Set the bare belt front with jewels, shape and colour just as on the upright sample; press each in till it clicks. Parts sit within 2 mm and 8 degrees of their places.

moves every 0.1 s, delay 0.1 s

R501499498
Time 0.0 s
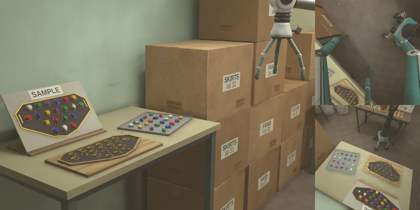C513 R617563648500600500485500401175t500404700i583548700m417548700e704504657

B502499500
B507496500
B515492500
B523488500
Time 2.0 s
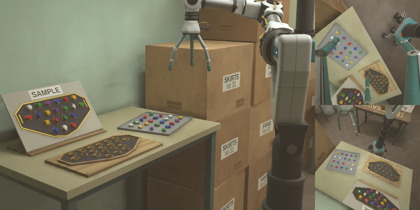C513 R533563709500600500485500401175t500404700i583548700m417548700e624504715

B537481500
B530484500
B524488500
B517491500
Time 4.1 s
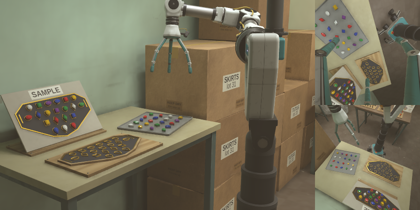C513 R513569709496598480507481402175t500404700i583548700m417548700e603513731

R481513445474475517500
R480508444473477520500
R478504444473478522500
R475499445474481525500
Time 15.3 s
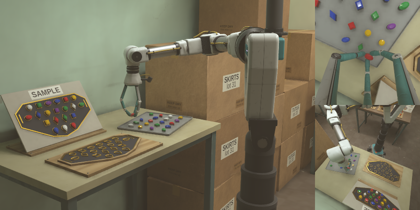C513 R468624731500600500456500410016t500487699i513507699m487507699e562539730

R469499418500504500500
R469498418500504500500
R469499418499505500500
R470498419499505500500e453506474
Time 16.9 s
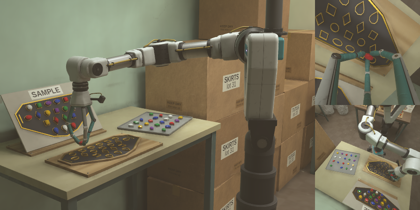C513 R426625627501600500438501421016t500487699i513507699m487507699e503545681

R490517470499503501500
R495514484
R498507493500501501500
R500502497
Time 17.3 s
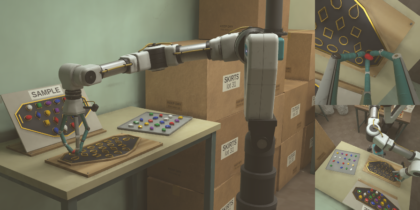C513 R423630617500600500436500423016t500486699i513507699m487507699e499548669

hold
hold
hold
R502500496
R502501494
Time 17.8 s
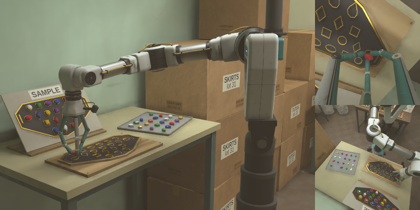C513 R422631617500600500436499424016t500486699i513507699m487507699e499548669

R502503494
R502505496
R501506498
R501506499
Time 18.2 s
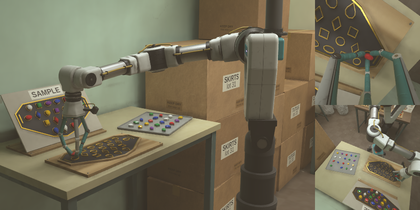C513 R423632616500600500436499424016t500486699i513507699m487507699e499549668

R501504499
hold
hold
Rt500502500i495498499m505498499
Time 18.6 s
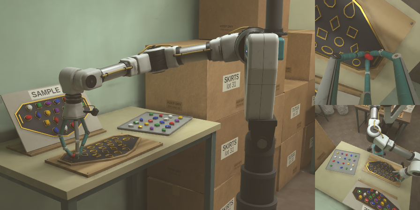C513 R423633616499600500436499424016t500486699i513507699m487507699e499550668

R501500499t500501500i499500500m500500501
Rt500499500i501501500m499501500
R501498499t500499499m498501500
R501491499t500498499i502501499m498501499
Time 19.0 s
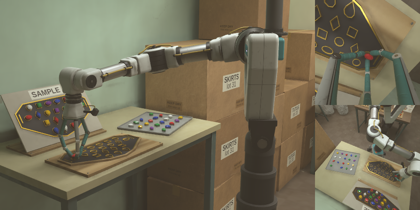C513 R423633616499600500436499424018t500485699i514508700m486508700e499550668

R502484499t500497500i502502500m498501500
R507483497t500494500i505503500m496503500
R512487495t500495501
R514493493i503502500m497502500
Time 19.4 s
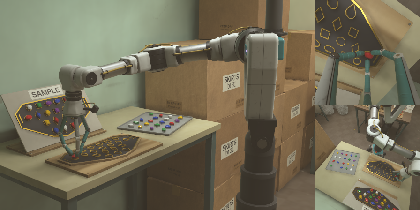C513 R423630616499600500436499424025t500481699i517509699m484509699e499548669

R514498494t500498500
R510505495t500499500
R506510497
R502512498
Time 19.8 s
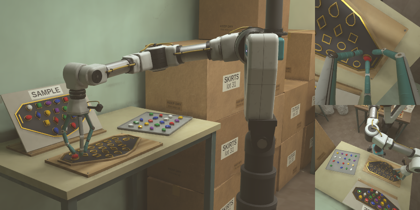C513 R427629614499600500436499424032t500477699i520511699m481511699e500549671

R501511499m499500501
R502511499m499501502
Rm498502503e499502497
Rm496503504
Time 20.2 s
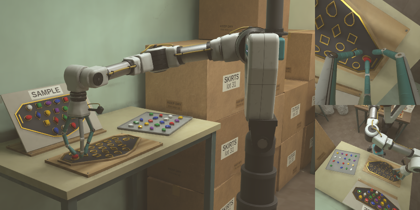C513 R427631614498600500436499424031t500477699i520511699m483509697e500550671

hold
Rm495504505
hold
R504503501m495505505
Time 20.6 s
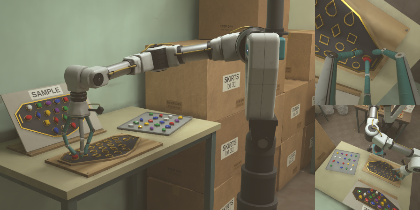C513 R427631614498600500435498424031t500477699i520511699m482509697e500549671

R506492504500498497500m494505505
R511484515500497498500m494505505
R519480530500495498500
R528481547500493499500m500499499
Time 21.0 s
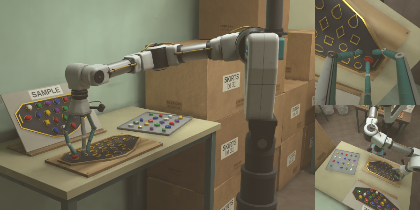C513 R429628617499600500437500422036t500477699i520511699m477514703e500548673

R536487561500492499500m503497497e532492561
R540494569500492500500m503497497e540494565
R543497573500492500500e545493564
R544498573500491500500
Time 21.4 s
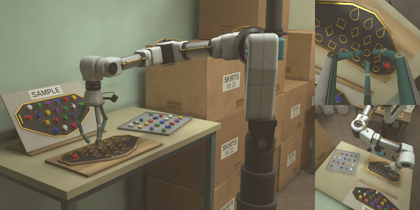C513 R440625636499600500444499417033t500477699i520511699m480512700e510545692

R544498573501491499500
R544499573501492499500
R543499573501492499500
R543499573500492499500
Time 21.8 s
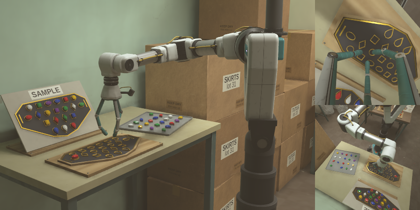C513 R454624661499600500452500412033t500477699i520511699m480511700e527544712

R543499574500492499500e562491538
R543499574500492499500e564489534
R543498574500492500500e563488529
R544498573501492500500
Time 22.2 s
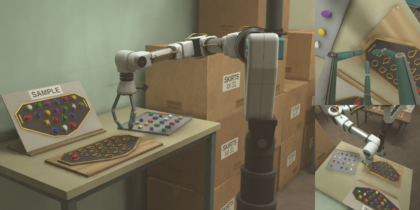C513 R468625686500600500461499408033t500477699i520511699m480511700e548541725

R544498573501492500500
R544499573501491499500
R543499574500491499500
R543499574500492499500
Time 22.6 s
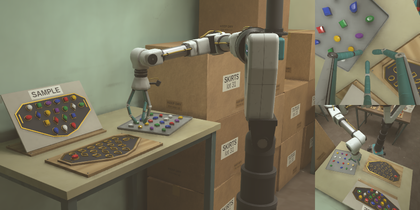C513 R482625710500600500470500405033t500477699i520511699m480511700e568538732

R543498574500492500500
R543498574501492500500
R543498574501492500500
R543498574501492500500
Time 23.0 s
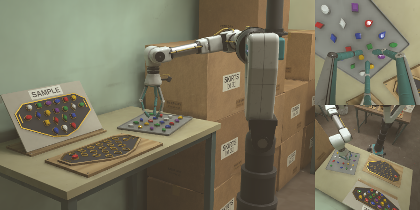C513 R496625735500600499479499402033t500477699i520511699m480511700e585536734

R543498574501492500500
R542501570501492500500
R537504562501492500500
R530510549501492500500
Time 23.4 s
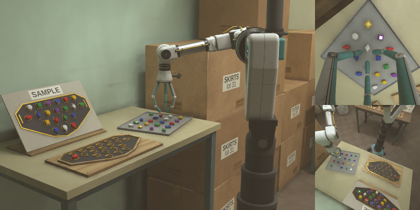C513 R509625759500600500488500401033t500477699i520511699m480511700e596533734

R521515534501493500500
R513515520501495500500
R507510509
hold
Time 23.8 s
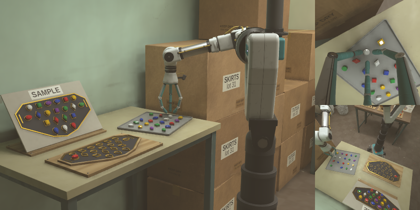C513 R516630771500600500495500400033t500477699i520511699m480511700e598533734

hold
hold
R500505498500502500500
R500511498500503500500
R500515498500503500500
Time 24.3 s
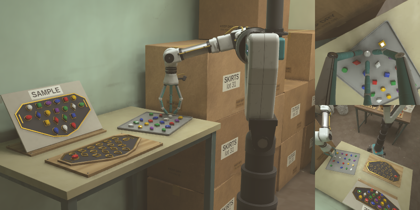C513 R516631771500600500495500400033t500477699i520511699m480511700e598533734

R501513499
R501508499
hold
hold
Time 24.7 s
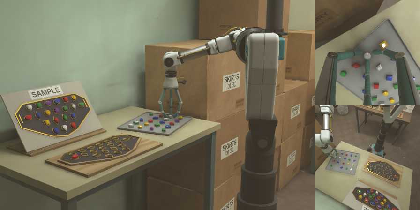C513 R516636771500600500493500400033t500477699i520511699m480511700e597534734

hold
hold
Rt500505500i496498500m505497500
Rt500511500i491495500m510494500
Rt500511500i490495500m510494500
